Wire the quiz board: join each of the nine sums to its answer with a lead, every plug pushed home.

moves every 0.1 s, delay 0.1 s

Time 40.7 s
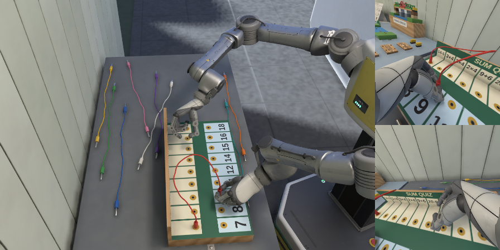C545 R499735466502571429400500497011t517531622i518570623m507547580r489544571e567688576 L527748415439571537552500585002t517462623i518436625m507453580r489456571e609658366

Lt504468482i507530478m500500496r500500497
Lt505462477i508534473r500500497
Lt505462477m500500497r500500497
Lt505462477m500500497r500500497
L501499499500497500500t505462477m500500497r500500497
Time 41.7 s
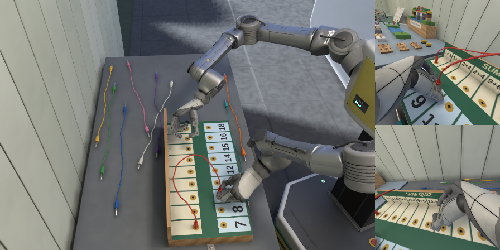C545 R499735466502571429400500497011t517531622i518570623m507547580r489544571e567687576 L527748415432571520527499596000t518461622i519437623m507453570r489455562e604661375

L501503499499481500500t505463477r500499498
L501503500499481500500t505463477r500499499
L501503500499481500500t505463477
L501504499499481500500t505463477
L501504499500481500500t505463477
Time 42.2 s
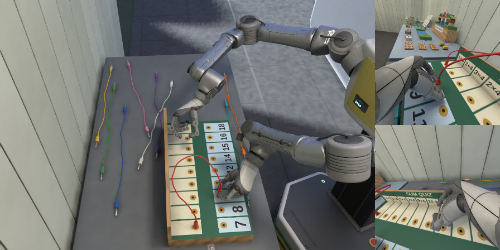C545 R499735466502571429400500497011t517531622i518570623m507547580r489544571e567688576 L527749415429571495493500600000t518461622i519437623m507452568r489454560e599667386

L500504499500481500500t505463477
L500504499499481500500t505463477
L501505499499481500500t505463477
L501505499499481500500t505463477
L500504499500481500500t505463477
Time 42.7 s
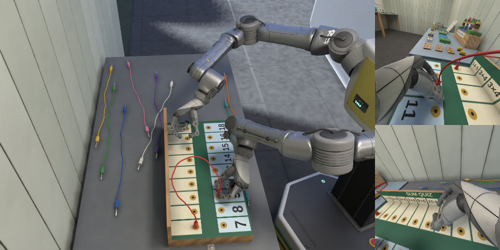C545 R499735466502571429400500497011t517531622i518570623m507547580r489544571e567688576 L527750415436571471459500591000t518461622i519437623m507452568r489454560e596675398

L501505498500485500500t505463477
L501507498499492500500t505463477i508535474
L501509498t505463477
L502510497t505463477
L502512497500500499500t505463477
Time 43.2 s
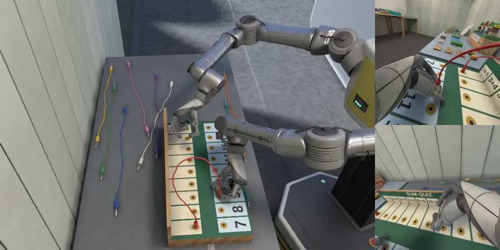C545 R499735466502571429400500497011t517531622i518570623m507547580r489544571e567687576 L527752415440570462446500584000t518461622i519437623m507452568r489454560e595679403

Lt505463478
Lt505463478
Lt505463478
L502511497t505463478
Lt505463478
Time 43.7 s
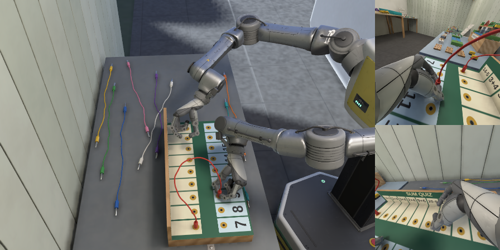C545 R499735466502571429400500497011t517531622i518570623m507547580r489544571e567688576 L527752415440570461446500584000t518461621i520437622m507452568r489454560e595679404

Lt505463478
Lt505463478
Lt505463478
R501500500 L502508498t502478490i503522488
R502500503502500500500 L501504499t500498499i500503499
R503499506504500501500 L501501499t500501500i500499500
R504498509505500501500
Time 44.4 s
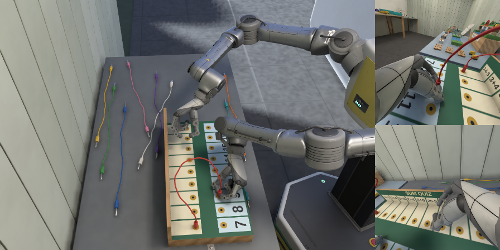C545 R499736467502573431400500497011t517531622i518570623m507547580r489544571e567687577 L527752415441571462446500584002t518462621i520436622m507452568r489454560e595679403

R506499514507500501500 L503500501500501500500t500501500i500499500
R507499518510500501500 L508498504500503500500i500499500
R508499519511500501500 L514496507500506501500t499504500i499496500
R508499519511500501500 L519495510500509501500t499508500i498490500m500501505r500502505
R508499520511500501500 L525495513500512500500t498512501i498488501m500502508r500503507
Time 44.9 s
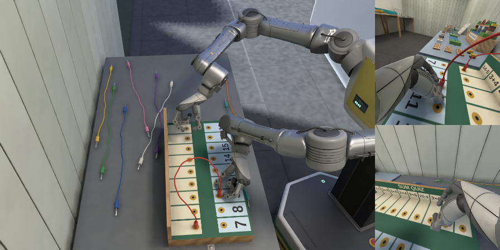C545 R502736477500583445400499497011t517531622i518570623m507547580r489544571e569680581 L532751418437570467453500589009t517466622i519431623m507452569r489454561e595676400

R507500520511500500500 L531495517500515499500t498512501i498489501m500502508r500502508
R507500520512500500500 L532493519499517499500m500500507r500501506e501477497
R507500520512500501500 L530493517497517498500e500475504
R508500520511500501500 L525492514496517496500r500500502
R508501520511500501500 L518492511494516495500
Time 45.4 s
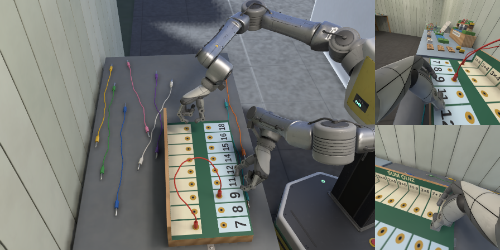C545 R506737490499593463400498498011t517531622i518570623m507547580r489544571e572674585 L547748428432572486483504599025t515478623i517420624m507453579r489457570e596664397

R507500519512499501500 L511492506492515494500m500500501
R507500520512500501500 L505492503491513493500
R508500520512500501500 L500491501490512493500
R507501520512500501500 L499492501489513493500
R507500520511500500500 L499492500489513493500
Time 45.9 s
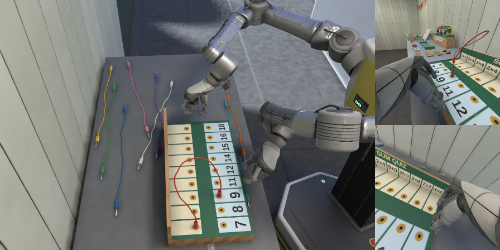C545 R509738502497599484400497497011t517531622i518570623m507547580r489544571e574669587 L550744430438578489511522597025t515478623i517420624m507453580r489457571e597656400

R507500519511500500500 L499492500489512493500
R508501519512500501500 L499492500489512492500
R508501520512500501500 L498491500489512492500
R507500520511500501500 L498491500489512493500
R507501520511500501500 L499492500489513493500
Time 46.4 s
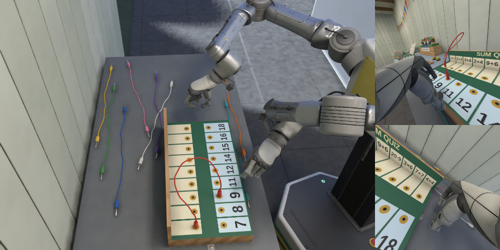C545 R513739514496600505400497496011t517531622i518570623m507547580r489544571e576666589 L549740430446583486537539584025t515478623i517420624m507453580r489457571e598647404

R507501520512500501500 L499492500490513493500
R508501520512500501500 L499492500489512493500
R508501520511500501500 L498493501489512492500
R508501520511501501500 L496493502489511492500e503491503
R507501520512501501500 L495495501488510491500e502495500
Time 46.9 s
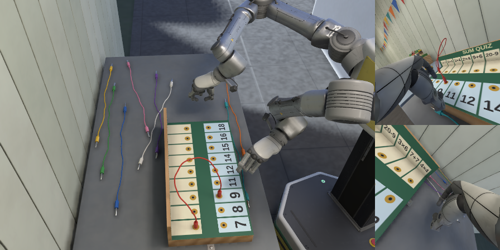C545 R517740526495597526400496496011t517531622i518570623m507547580r489544571e578664591 L547737431455587479561547564025t515478623i517420624m507453580r489457571e600639406

R507501519512500500500 L493496501488509490500
R507501519511500501500 L492497501488508490500
R507502520511500501500 L492498503487507490500
R508502520512500501500 L491499503487506489500
R507501520512500501500 L490500503487506489500
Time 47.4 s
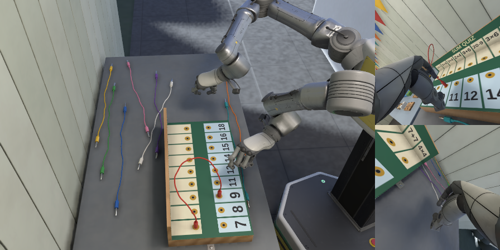C545 R520741538493589546400495495011t517531622i518570623m507547580r489544571e579664592 L543736431468587463578546542025t515478623i517420624m507453580r489457571e601636411

R507502520511500501500 L491500502488506489500
R508502520511500501500 L492501502488507489500
R508501520511500501500 L493502502488508489500
R507501518510500501500 L494503502489508488500
R505501515509501501500 L495505502490507488500
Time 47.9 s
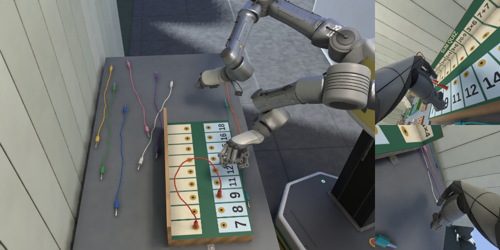C545 R523742550492578562400495493011t517531622i518570623m507547580r489544571e581664594 L538737432480582446592535520025t515478623i517420624m507453580r489457571e600637417

R504501512507501500500 L496507501490507487500
R504500508506500500500 L496508501491508487500
R504499506504500500500 L497507501491508488500e497510500
R503499504503500500500 L498506501492508489500e496512497
R502499502 L499506501493507490500
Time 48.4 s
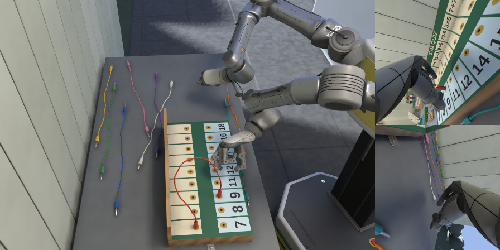C545 R525743555492571570400496494011t517531622i518570623m507547580r489544571e581664594 L536741433490574434599514502025t515478623i517420624m507453580r489457571e599641418

L499505500495505492500
R502500501 L499503500496503495500
L500501500498502497500
hold
R501498499
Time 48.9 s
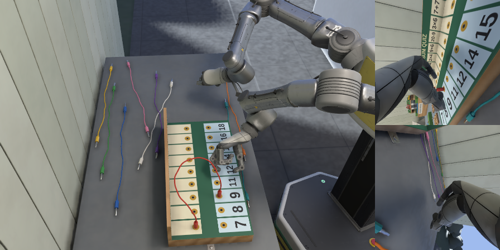C545 R525743556492571570400496494011t517531622i518570623m507547580r489544571e581664594 L535743433493571429600505495025t515478623i517420624m507453580r489457571e598643419

L501499499500500500500
hold
hold
B498498500
B490493500
B478485500
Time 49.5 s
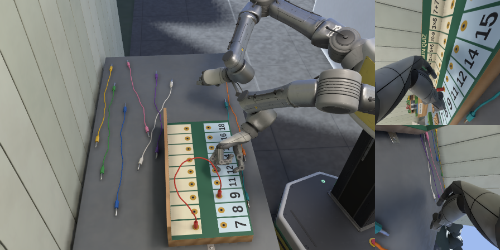C545 R525743556493571570400496494011t517531622i518570623m507547580r489544571e582664596 L535743433493571430600504495025t515478623i517420624m507453580r489457571e600643421

R503498502500500501500 B467476500
R504498503 B459470500
B454467500
B453467500
B456468500
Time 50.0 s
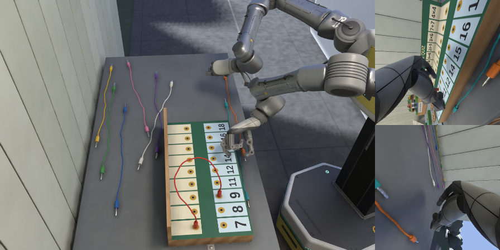C545 R539743578492571570400495494011t517531622i518570623m507547580r489544571e597665618 L549743455493570429600505495025t515478623i517420624m507453580r489457571e614643444

B462472500
B470479500
B481487500
hold
hold
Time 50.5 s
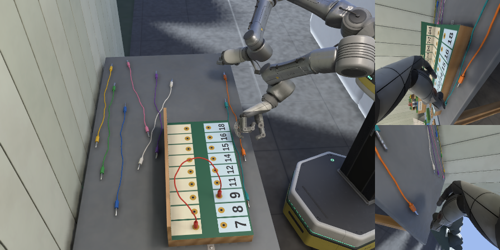C545 R550743595492571570400495493011t517531622i518570623m507547580r489544571e605665632 L560743472493570429600505495025t515478623i517420624m507453580r489457571e623643457

hold
hold
hold
hold
hold
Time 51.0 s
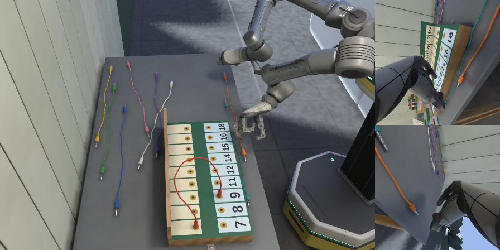C545 R550743594492571570400495494011t517531622i518570623m507547580r489544571e606665632 L560743471493570429600505495025t515478623i517420624m507453580r489457571e623643458

hold
hold
hold
R501505500 L502506500500501500500
R501513500 L501514500500502500500
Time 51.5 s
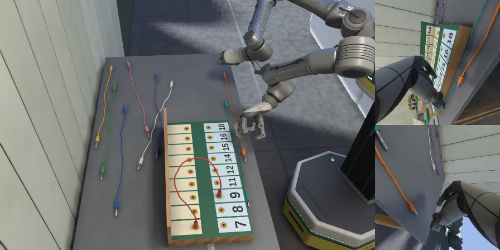C545 R549743594492571570400495493011t517531622i518570623m507547580r489544571e605665632 L560743471493571429600505495025t515478623i517420624m507453580r489457571e623644458

R500522499500499500500 L501522500500502500500e494524493
R499527499 L500526499500503501500e493529490
R499528499500499501500 L501529499
R501528500 L502528499500502501500
R501524501 L502524500e496527497
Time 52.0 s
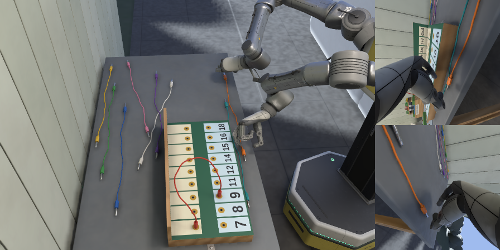C545 R549757594491571570400495492011t517531622i518570623m507547580r489544571e602673629 L560757471490570430599505491025t515478623i517420624m507453580r489457571e620656456

R501518500500499500500 L501518500e497526490
R501511499 L499513498e498519494
R500506498 L497509497i500497500e499513497
R500502499 Li500496500e500505499
L498502498500499498500i499494500
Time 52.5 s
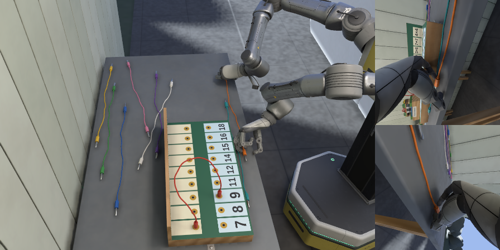C545 R549764594491571570400495492011t517531622i518570623m507547580r489544571e601677628 L560764471488571430599507489024t515479622i517423623m507453580r489457571e619663454

hold
Li499493500
Rt500500501 Li499493500
Rt500501500i500499500 L498501499t500498500i500499500
Rt500504500i500496500 Lt501495500i501504500
Rt501505500 L498500499i501505500
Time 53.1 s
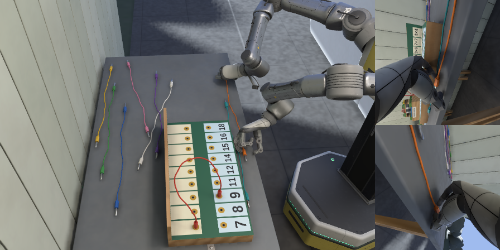C545 R549764594491571570400495491011t516531622i518570623m507547580r489544571e601677628 L560764471488571431599506489024t515478622i517423623m507453580r489457571e619663454

Ri501496500 Li501505500
Ri501496500 Lt501495500i501505500
Rt501504500i501496500 Li500505500
Rt501504500i500496500 Lt501495500i500505500
R501500500t501504500i500495500 Li500505500
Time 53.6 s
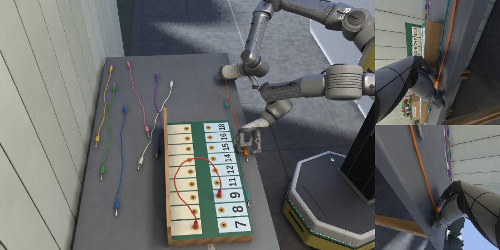C545 R549764594491571570400495491005t517535622i519564624m507547580r489544571e601677628 L560764471489571430599505490015t516474622i518431624m507453580r489457571e619663454

Rt501505500i500495500 Lt501496500i501505500
Rt500502499i500498499 Lt501496500i501505500
Rt500504498i501496497m500500497r500500498 Lt501496500i501505500
Rt500504498r500500497 Lt501496501i501505500
Rt500505499i501495498m500500496r500500497 Lt501496501i501506500
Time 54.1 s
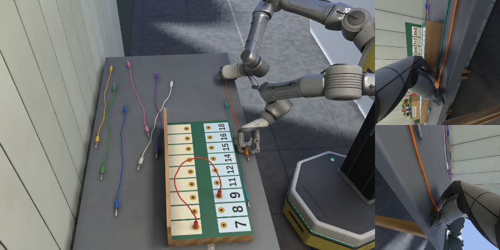C545 R548764594491571570400495492002t517536622i519562623m507547579r489544570e601677628 L559764471489571430599505490008t517468622i519435624m507453580r489457571e619663454

Rt500505499m500500497r500500497 Lt501496500i501506499
Rt500505499m500500497r500500497 L502501499t501495500i501507499
Rt500505499m500500497r500500497 Lt500499500i500503499
Lt500496499i501505498m500500499r500500499
R501499499t500506499i501495498m500500497r500501497 L502500499t500493498i501508496m500500496r500500497
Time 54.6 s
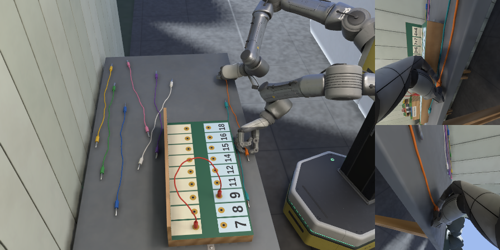C545 R549764594490571570400495492002t517537622i519562623m507547574r489544565e601677628 L559764471489571430599505490003t517465623i519438625m507453580r489457571e619663454

R501494497t501509497i502492496m500500497 L502494499501500500500t501490496i502511494
R501487494499500500500t501510497i502491496m500500497r500501498 L502487499502499501500t501490497m500500496r500500497
R500479487496501501500t500506498i500494497m500500497r500501498 L503482496505497502500t501490497i502508497m500500497r500500497
R499473480493501501500t500504499i500496499m500501498 L505482492508495503500t501493498i501505499m500500497r500500497
R497469471490501500500t500504499r500501499 L506483488512494505500t500495498i500504499m500500497r500499497
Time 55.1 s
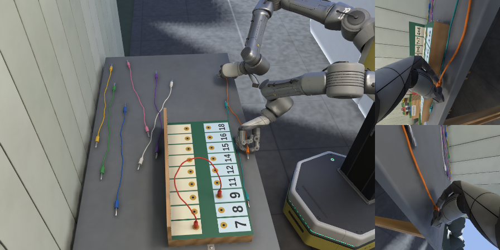C545 R548758590491574567400494492001t517537622i519562623m507548569r489545562e601673628 L560759470490574434599508493002t517464623i520440624m507453575r489456566e620657449

R495467465486502500500t500504499m500500501r500500501 L506484484514493506500m500500497r500499497
R494467461484502500500t500504499 L506486482515492507500m500500497
R494470460483502500500 L506487481516492507500i501505498m500499498r500499499
R493475462483502500500t501506498i501494497r500501500 L507488477515492506500
R491479465483502501500t500505499i500495498m500501499r500501499 L509489472515492506500
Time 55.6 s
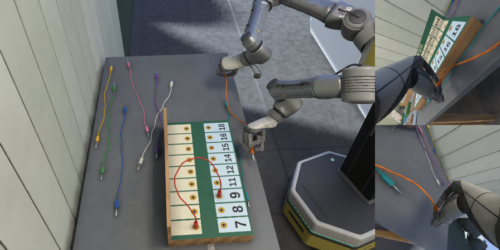C545 R544742569492589544400492497002t517537622i519562624m507548570r489545562e599668626 L562752462488588455598519511003t517465622i519439624m507452570r489455563e625650430

R490485466483502501500t501506498i501494497 L509489469516492507500
R490489464483502500500t500505498i500496498r500500499 L509489468516492507500
R489493463483502500500t500504498i501496498 L510490468515492507500
R488497463483502501500t500505498i501495498 L511490468515492506500
R488500462483502501500t500506498i501494497 L511490468516492506500
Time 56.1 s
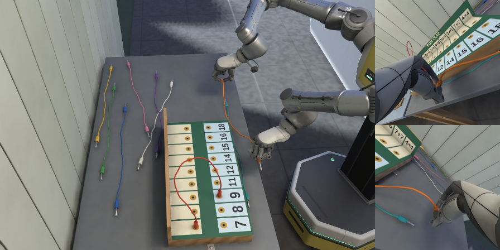C545 R538737548493599515400492504002t517537622i519562624m507549569r489546561e595670621 L567747446481596480592524532003t517465622i519439624m507452570r489455563e636647406

R488500461483502501500t500507498i501493497m500500499 L510490469516492507500
R489500460483502501500t500508497i501492496 L511490470515492507500
R489500459483502501500t501509497i502491496 L510490472515492506500
R490501457483502501500t501510497r500500499 L510490473516492506500
R490502456483502502500t501510497 L509490474516492507500
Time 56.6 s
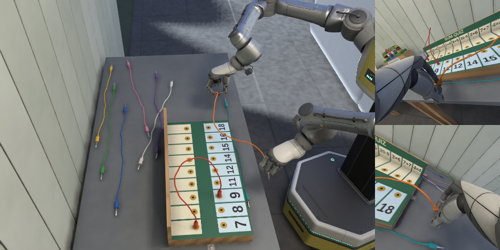C545 R530737525492598484401493511002t517537622i519562623m507549568r489546561e589678612 L571742431471596506583522552003t517465622i519439624m507452570r489455563e653648385

R490502455483502502500t500510497 L509490474515492507500
R490502456483502501500t501510497 L510491475515492507500
R490502456483502501500t501510497 L510490475516492507500
R490502456483502501500t501509497 L509491475516492507500
R490502456483502501500t501509496 L509491476515492507500
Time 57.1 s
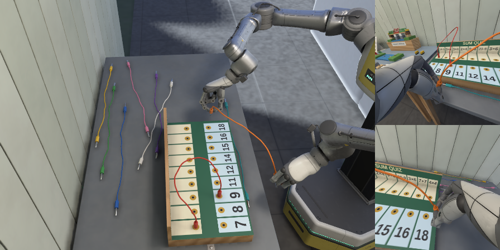C545 R524738499489588454401496516001t518538622i520562623m507549568r489546560e584689600 L575736418457586528571513569003t517465622i519439624m507452570r489455563e672652371

R490503458484502502500t501509496 L509491477514492506500e527505487
R492503464486502502500t501509497 L508492481513494505500e523504490
R494502471488502501500 L507494485511495505500e517505493
R496501479491501501500 L505495489507496504500e513506494
R498501487494501501500 L504496493505497502500e507504497
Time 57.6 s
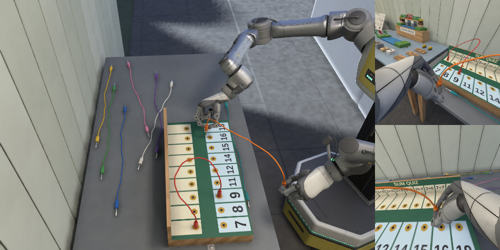C545 R518738479487574434402500520002t518537622i520562623m507549568r489546560e582699588 L578732408445573541561502579003t517465622i519439624m507452570r489455563e685655365

R499501494t501508497i501493497r500501500 L502497497
R500500499t500505498i500496498 L501499499
Rt500504499i500497499r500500501
Rm500500501
Rm500499502r500499502 L501499501500500501500
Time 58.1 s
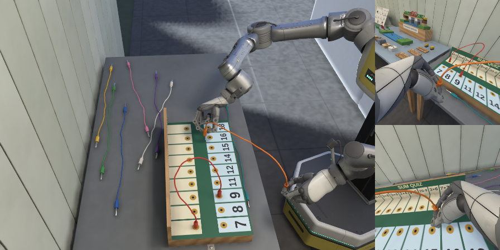C545 R518739476486571431402500521002t517537622i519562624m507549568r489547561e582700587 L578731406443571542559500580003t517465622i519439624m507452570r489455563e686655365

hold
R500499501
R500499502
hold
hold
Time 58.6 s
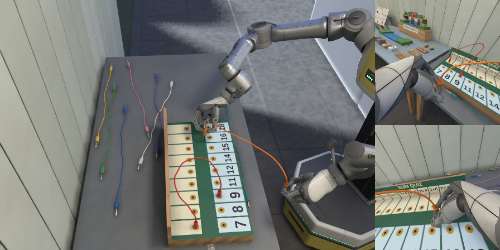C545 R517739476485571431402500521002t517537622i519563624m507548570r489546562e582700587 L578731406443570542559500580003t517465622i519439624m507452570r489455563e686655365

hold
B502503500
B510511500
B520522500
B528533500
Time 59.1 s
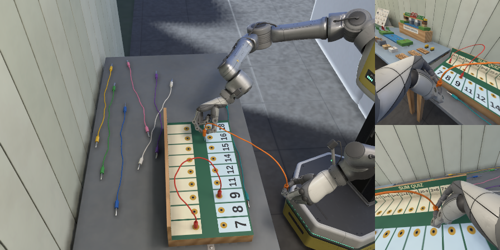C545 R516738472485571431402500521002t517537622i519563624m507548570r489546562e580700581 L576730402443571542559501581003t517465622i519439624m507452570r489455563e684655359

B534540500
B537543500
B537542500
B532537500
B525528500
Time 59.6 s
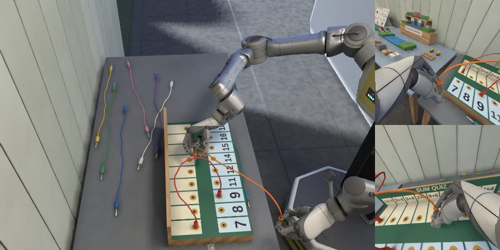C545 R506739442486571431402500521002t517537622i519563624m507548570r489546562e571700554 L566732372443570542559500580003t517465622i519439624m507452570r489455563e675655331

B516518500
hold
R501498504499500500500
hold
hold
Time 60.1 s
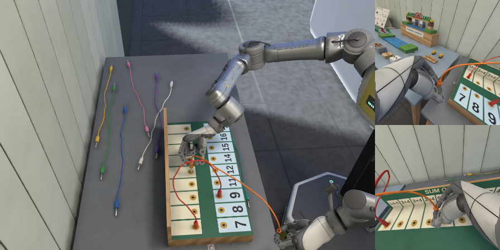C545 R504738438485571431402500521002t517537622i519563624m507548570r489546562e569700549 L565731368443570542559500580003t517465622i519439624m507452570r489455563e673655326

hold
hold
hold
hold
hold
